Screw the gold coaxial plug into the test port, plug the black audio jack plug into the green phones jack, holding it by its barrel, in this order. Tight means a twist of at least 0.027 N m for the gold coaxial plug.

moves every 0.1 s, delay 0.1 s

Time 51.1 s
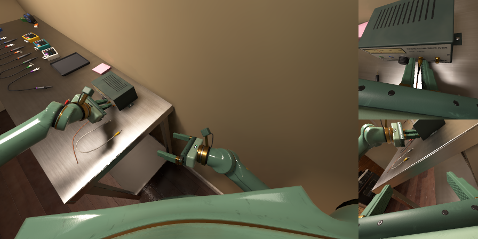C557 R489618299409520537541543580110e589608228 L419615347518561577567550445014e373571243 E494557

hold
L500500500
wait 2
L500500499
L500500499499500499500
L500500499494499494500
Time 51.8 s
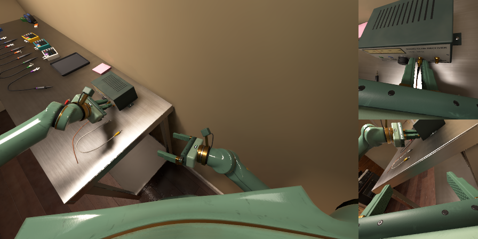C557 R489618299409520537542543580110e589608228 L419615347518561577567550445014e373571243 E494557

L500501499489499487500
L501502498483500480500
L501501498480500476500
L502500498478500474500
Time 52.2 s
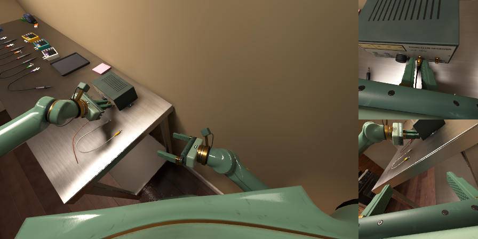C557 R489618299409520537542543580110e589608228 L419616347529568567574529439014e372567245 E494557

L503499498478500473500
L503498498478500472500
L503498498479500473500
L503498498482500477500
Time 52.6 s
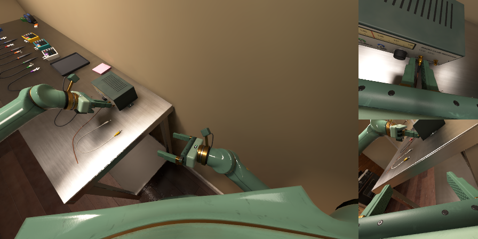C557 R489618299409520537542543580110e589608228 L420616347556570545576480438014e374567251 E494557

L502498499486500482494
L501498499492500490500
L500499500497500497497
hold
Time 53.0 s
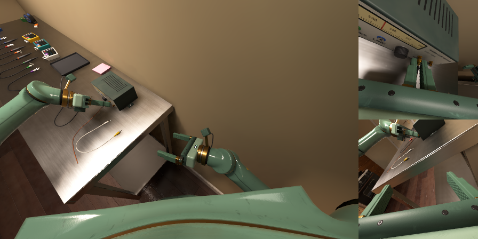C557 R489618299409520537542543580110e589608228 L421615346573561531566448445008e378569257 E494557

L500500500501500501500
L500500501504500505500
L499500501508500509500
L499501501510500512500
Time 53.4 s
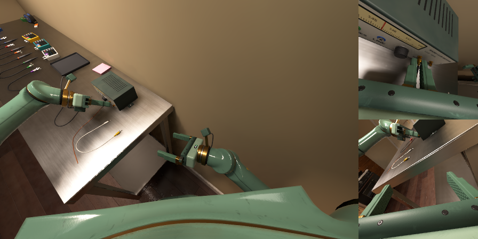C557 R489618299409520537542543580110e589608228 L421615346572562532567451444008e378569257 E494557

L499501501510500513500
L499500501510500512500
L499500501508500510500
L500500501506500507500
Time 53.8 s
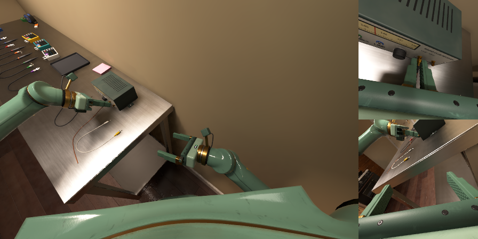C556 R489618299409520537542543580110e589608228 L420615347560568541574471439009e375567253 E494557

L500500501505500505510
L500500500503500503505
hold
hold
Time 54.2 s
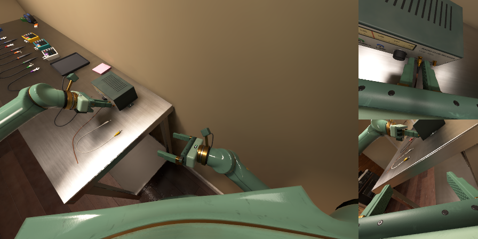C557 R489618299409520537542543580110e589608228 L420615347555570546576482438014e374566251 E494557

L500499500
hold
hold
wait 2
L493488495
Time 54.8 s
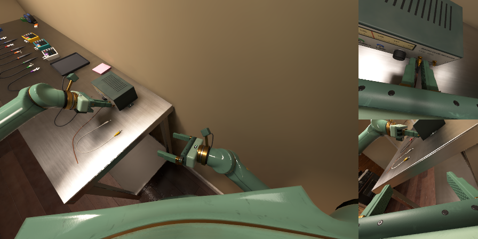C557 R489618299409520537541543580110e589608228 L420615347555570546576482438014e374566251 E494557

L485476491500499500507
L477472493502494502500
L470476500503490505500
L461487510504487506500
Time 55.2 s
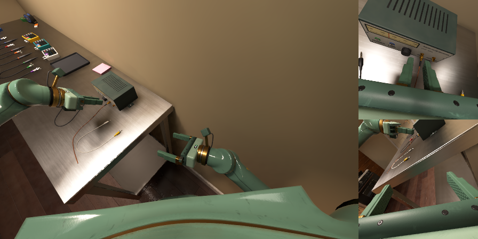C557 R489618299409520537541543580110e589608228 L413607344550570551580485442021e371562247 E494557

L454498518504485506500
L454506519504486506500
L460508518504487506500
L473513513503489505500
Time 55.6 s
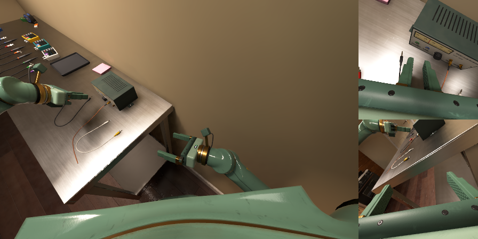C557 R489618299409520537542543580110e589608228 L395606351533570563591495458021e369559245 E494557

L485517507503492503500
L493512503502496502500
hold
L500500500
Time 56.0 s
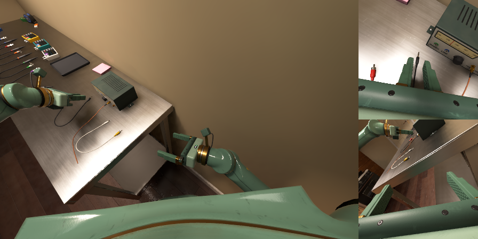C557 R489618299409520537542543580110e589608228 L389611354524569568594499467021e370561245 E494557

hold
hold
L503505505
L505509511
L505514510
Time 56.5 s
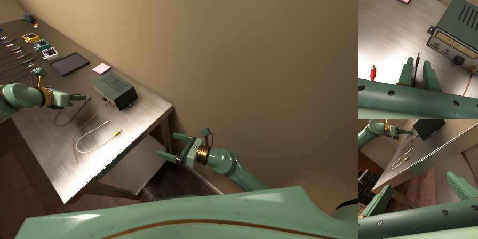C557 R489618299409520537542543580110e589608228 L389612355524569568594500467021e371562246 E494557

L503515506
L501513502
L501509501
hold
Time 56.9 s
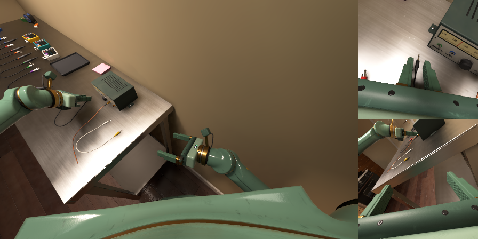C557 R489618299409520537542543580110e589608228 L390618358524570568594500467021e373566250 E494557

hold
hold
L500500500500500500480
hold
hold
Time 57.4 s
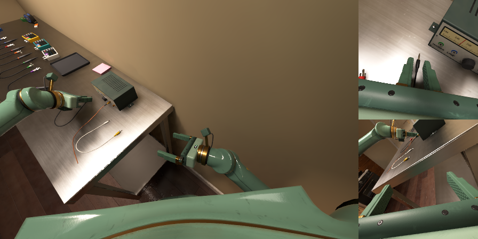C557 R489618299409520537542543580110e589608228 L390619358524569568594500467013e373566250 E494557

hold
hold
hold
L501493500500503500500
L502486500500507500500
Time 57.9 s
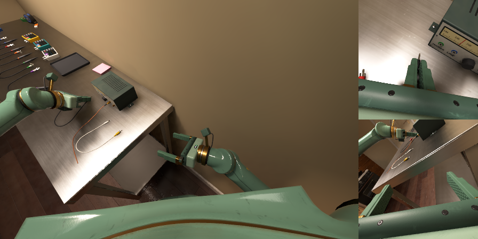C557 R489618299409520537542543580110e589608228 L390618358524570568594500467007e373566250 E494557

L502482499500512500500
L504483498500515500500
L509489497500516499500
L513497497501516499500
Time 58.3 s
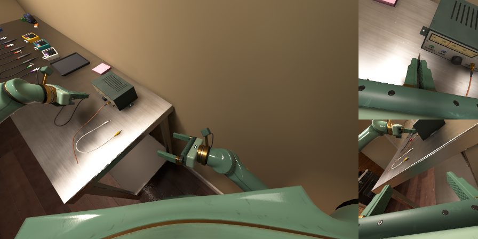C557 R489618299409520537542543580110e589608228 L392612358536569563587500450007e373564251 E494557

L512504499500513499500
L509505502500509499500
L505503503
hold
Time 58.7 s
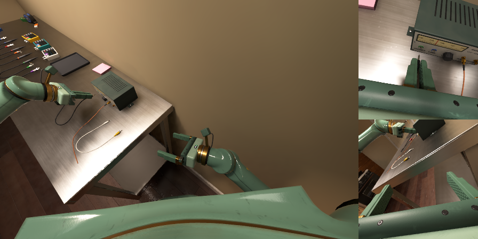C557 R489618299409520537542543580110e589608228 L396613358547569556577499437007e375565255 E494557

hold
L500500499
hold
hold
L501499501504500497500
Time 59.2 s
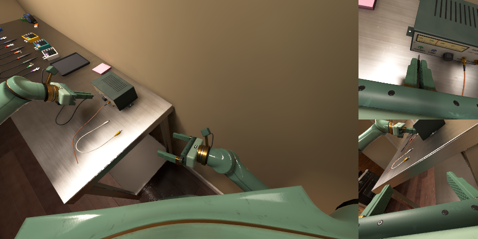C557 R489618299409520537542543580110e589608228 L396613358547569556577499437007e376565256 E494557

L502498502509500494500
L502498502511500492500
L501498501510500492500
L501498502507500495500
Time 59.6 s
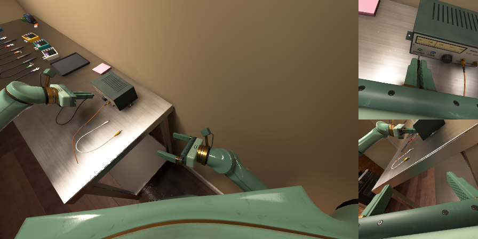C557 R489618299409520537542543580110e589608228 L397613359551559562577500437007e376568253 E494557

L502499503
L502499502
hold
hold
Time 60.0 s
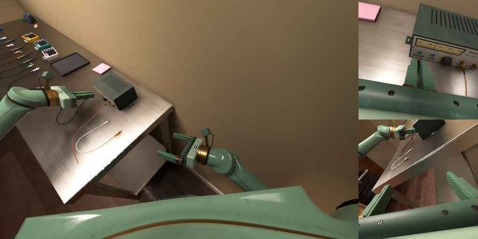C557 R489618299409520537542543580110e589608228 L397612360554553566577500437007e377571253 E494557

L501499500
L501499501
L502499502
L502499502
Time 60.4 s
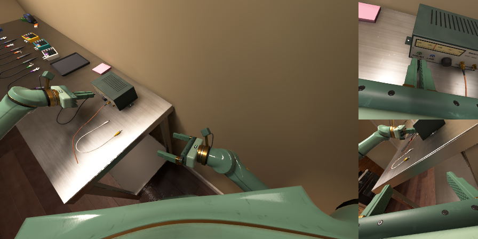C557 R489618299409520537542543580110e589608228 L398612360554553566577500437007e377571253 E494557

L503500503
L503500503
L502500502
hold
